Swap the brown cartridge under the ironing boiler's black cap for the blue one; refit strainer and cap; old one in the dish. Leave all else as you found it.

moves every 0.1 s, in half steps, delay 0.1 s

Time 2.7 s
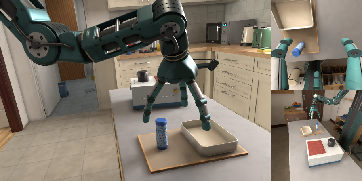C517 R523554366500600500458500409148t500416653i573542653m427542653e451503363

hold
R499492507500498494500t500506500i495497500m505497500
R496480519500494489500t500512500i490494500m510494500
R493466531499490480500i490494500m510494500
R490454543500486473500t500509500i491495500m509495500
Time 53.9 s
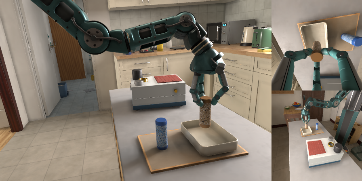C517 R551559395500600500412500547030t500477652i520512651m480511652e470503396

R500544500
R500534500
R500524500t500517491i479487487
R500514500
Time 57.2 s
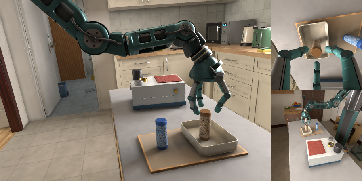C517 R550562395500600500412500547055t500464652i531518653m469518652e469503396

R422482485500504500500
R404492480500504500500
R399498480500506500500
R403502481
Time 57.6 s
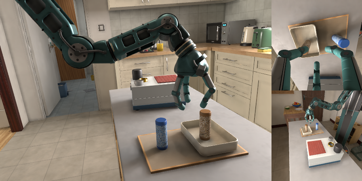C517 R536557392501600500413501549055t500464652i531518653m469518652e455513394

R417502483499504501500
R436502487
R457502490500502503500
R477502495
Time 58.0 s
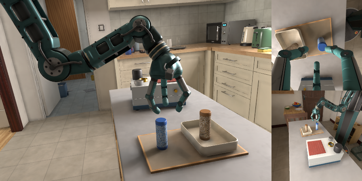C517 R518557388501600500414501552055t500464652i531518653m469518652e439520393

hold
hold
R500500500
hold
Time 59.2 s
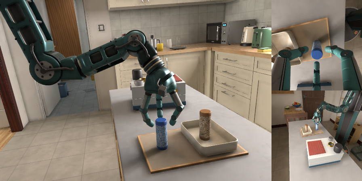C517 R514568387500600500415500553055t500464652i531518653m469518652e434521392

R500508500
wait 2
Rt500502500i497499500m502499500
Rt500508500i493496500m506496500
Rt500511500i489494500m510494500
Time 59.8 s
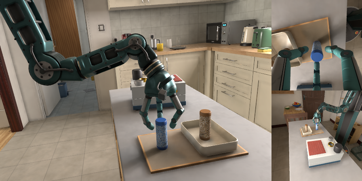C517 R514569387500600500415500553055t500464652i531518653m469518652e434521392

Rt500511500i489494500m510494500
Rt500507500i497498500
Rt500506498i492496497m507496498
Rt500512494i483490491m515491492
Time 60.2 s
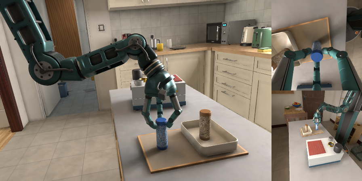C517 R514569387500600500415500553033t500475653i522513653m478513652e434521392

Rt500518491i476486486m522488487
R500496500t500514494i481489490m517490491
R500478500
R500454503
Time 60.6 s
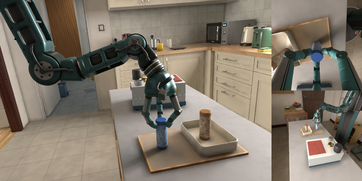C517 R514569387500600500415500553030t500477651i520512652m480512651e434521392

R500426508500498500500t500514494i481489490m517490491
R499406518499494499500t500515493i479488489m519489490
R497394538500488492500t500517492i477486487m521488488
R494390560501480484500t500519491i475485485m523487486
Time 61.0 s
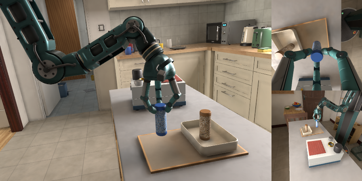C517 R514555389501600500414501551030t500477652i520512652m480512651e436520393

R489402585501472479500
R487420605500466473500m523487486
R485442619503462470500
R485460628506458467500
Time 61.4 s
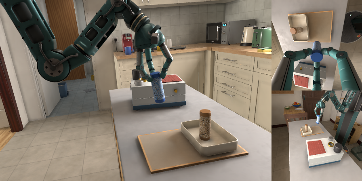C517 R512534406517599501407515533029t500477651i520512652m480511651e436520397

R485478631506458467500
R487490632506458473500
R488498633502456489500
R491500636494456503500
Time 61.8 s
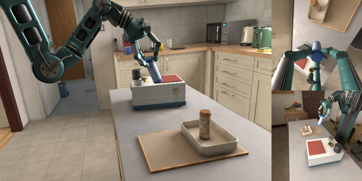C517 R509528435537592513407536505029t500477651i520512652m480511651e428522400

R494502639488456516500
R494504639483456525500
R494506636480456528500
R492508629480458525500
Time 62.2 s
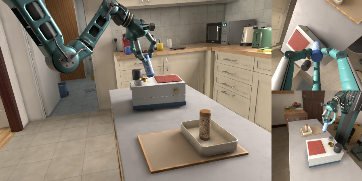C517 R507528464523596515408526472029t500477651i520512652m480511651e439516414

R493510613480464522500
R494514595482470519500
R495520567488478513500
R497524541495488509500
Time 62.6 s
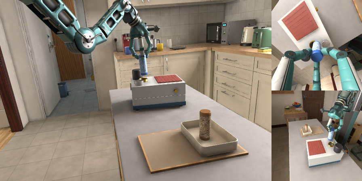C517 R504531489504600502417505445029t500477651i520512652m480511651e449503433

R499520518499494504500
R502510504
R501504499501500499500
hold
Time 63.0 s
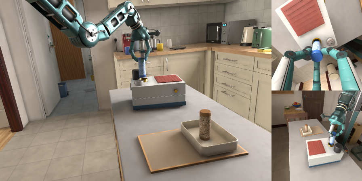C517 R504535495500600499420499439029t500477651i520512652m480511651e451500436

hold
hold
hold
R500498497
hold
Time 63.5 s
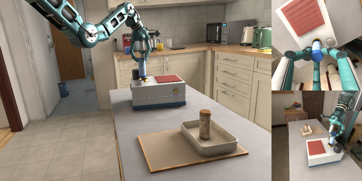C517 R504535495500600500420500440029t500477651i520512652m480511651e451500436

R501498499
hold
hold
hold
R500508500
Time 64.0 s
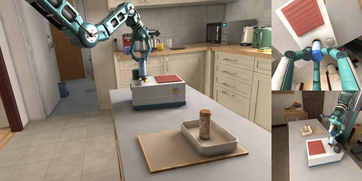C517 R504535494500600500420500440029t500477651i520512652m480511651e451500436

R500516500
R500524500
R500528500
R500534500
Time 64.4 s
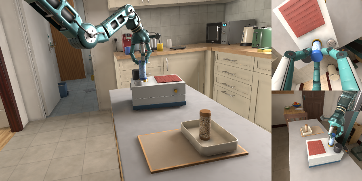C517 R504539495500600500420500440029t500477651i520512652m480511651e450501435

R499546499i475485485m523488487
R497566497i476485486m523488488
R499574499
R499576499
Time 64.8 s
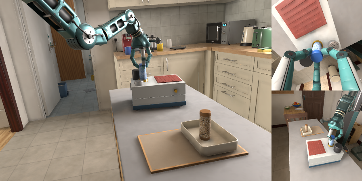C517 R504545495502600501420502440029t500477651i520512651m480511650e450502435

R497570497
R497560497
R497552497
R497542497
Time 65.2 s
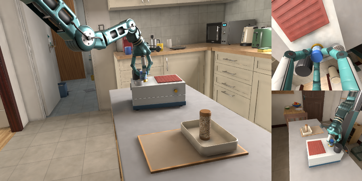C517 R505554495501600501420501440029t500477651i520512651m480511650e449503433

R499534499
R499528499
R499522499
R499512499
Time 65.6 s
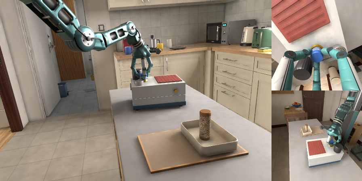C517 R504556495501600501420501440029t500477651i520512651m480511650e449503433

R499500499
R499500499
R499500499
Ri475486485m523487486
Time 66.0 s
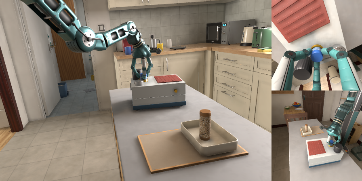C517 R504556495500600500420500440029t500477651i520512651m480511651e448504433

hold
Rt500515494i481489490m518490491
Rt500505498i493496497m506496497
Rt500499500i501500500m499500500
Rt500499500
Rt500498500i501501500m499501500
Rt500498500i502501500m498501500
Rt500495500i506503500m495503500
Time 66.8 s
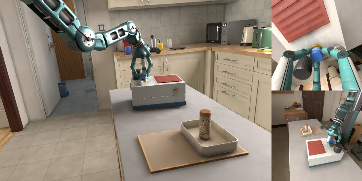C517 R504555495500600500420500440034t500474652i522513652m478512651e448504433

Rt500489500i509505500m490505501
hold
Rt500494500
Ri503502500
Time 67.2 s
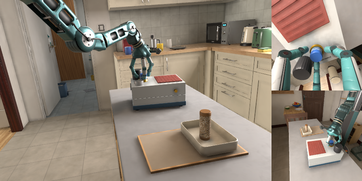C517 R504556494500600500420500440054t500464652i530517652m470517652e448504433

hold
R500498500
R500486500
R500472500
R500462500
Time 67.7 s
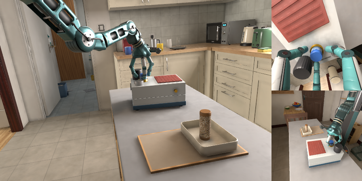C517 R504554494500600500420500440057t500463652i532518652m469518652e448504433

R497462494500502500500
R492466476500506500500
R483474457499512501500
R478484444499516501500
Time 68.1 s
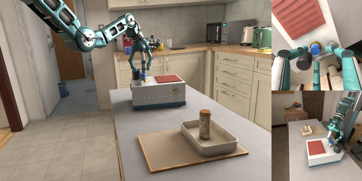C517 R503547492501600500419501441057t500463652i532518652m469518652e448504432

R476496440500516500500
R481506450500514500500
R487510467499510501500
R495510485
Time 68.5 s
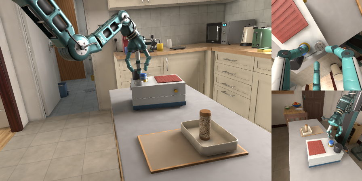C517 R499545481501600500413501451057t500463652i532519652m469518652e443511425

R500508494
hold
R500500500
hold
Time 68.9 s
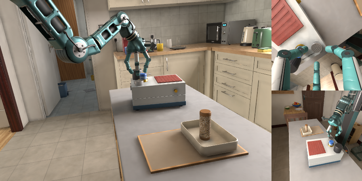C517 R498546478500600500412500453057t500463652i532519652m469518652e442512423

hold
R500518500
R501536501
R500544500
R500544500
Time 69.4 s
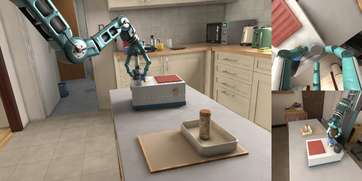C517 R498551479500600499412500452057t500463652i532519652m469518652e442512423

R500540500
R500532500
R500520500
R500508500
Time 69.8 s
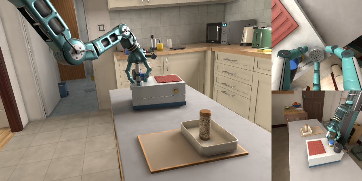C517 R498559478500600499412500452057t500463652i532519652m469518652e441513421

R500502500
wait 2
Rt500502500i498499500m502499500
Rt500508500i494496500m506496500
Rt500511500i490494500m510494500
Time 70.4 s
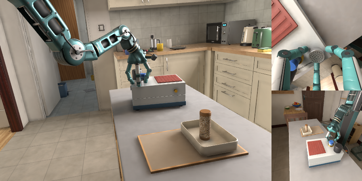C517 R498560478500600500412500452055t500464652i531518652m469518652e440513421

Rt500511500i491495500m509495500
Rt500501500i498499500m502499500
Rt500504498i494497497m506496497
Rt500508496i489494495m511493495
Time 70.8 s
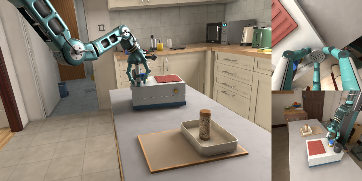C517 R498560478500600500412500452041t500472653i525515653m476514653e440513421

Rt500511496i487493494m513492494
R500496500
R500482500t500509497
R500464500i488493496
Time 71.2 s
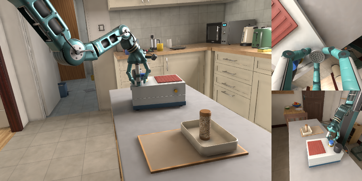C517 R498559478500600499412500452037t500473652i524514651m477513652e440513421

R500450503
R503444508
R511452526500494500500
R519466547501488501500
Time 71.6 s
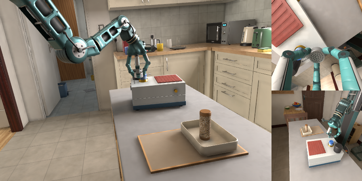C517 R499549480500600500412500452037t500473652i524514652m477513652e442512423

R522484559500484500500
R524496560500484500500
R517508546500486500500
R511514529503492500500
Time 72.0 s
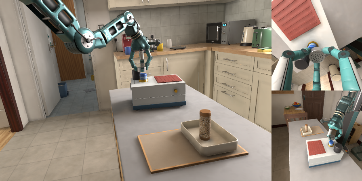C517 R504546492500600500418500443037t500473652i524514652m477513652e448505432

R506512514501496499500
hold
R500500500
hold
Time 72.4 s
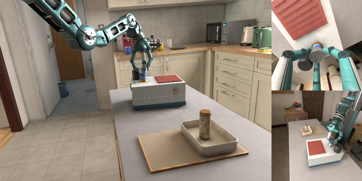C517 R505548495500600500420500440037t500473652i524514652m477513652e449502434

hold
hold
R500508500
R500516500
R500520500
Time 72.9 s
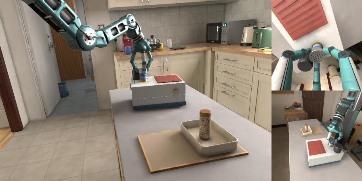C517 R505549495500600500420500440037t500473652i524514652m477513652e449503434

R500520500
R500520500
R500520500
R500514500
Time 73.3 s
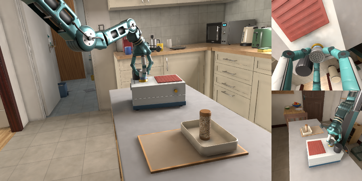C517 R505553495500600500420500440037t500473652i524514652m477513652e449503433

R500508500
hold
hold
Rt500505499i494496498m506496498
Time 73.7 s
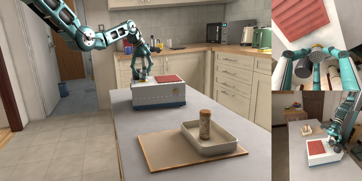C517 R505554495500600500420501440037t500473652i524514652m477513651e449503433

Rt500500499i499500500m500500501
Rt500499500i501500500m499500500
Rt500498500i501501500m499501500
Rt500498500i502501500m498501499
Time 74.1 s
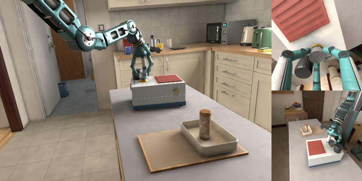C517 R505555495500600500420500440040t500472652i525514652m476514652e449503433

Rt500497500i502501500m498501500
Rt500491500i508504500m492505500
Rt500488500i510506500m489506500
Rm491505500
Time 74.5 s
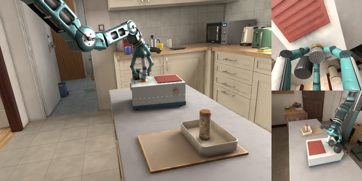C517 R505555495500600500420500440051t500466652i529517652m471517652e449503433

hold
hold
Rt500499501m499501501
R500490500
R500476500
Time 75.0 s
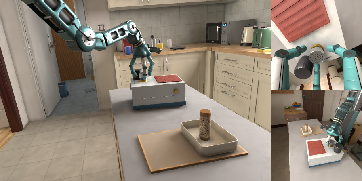C517 R505555495500600500420500440067t500458652i536521652m464521652e449503433

R500464500
R500456500
R495452509499508501500
R488450525499518504500
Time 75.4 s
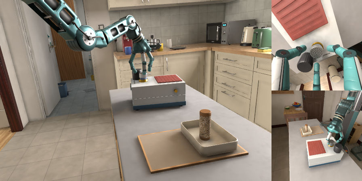C517 R505548495500600500420501440068t500457653i536521652m464521653e449503434

R480458542497528506500
R474478555496536507500
R472494553496538507500
R479500543497530506500
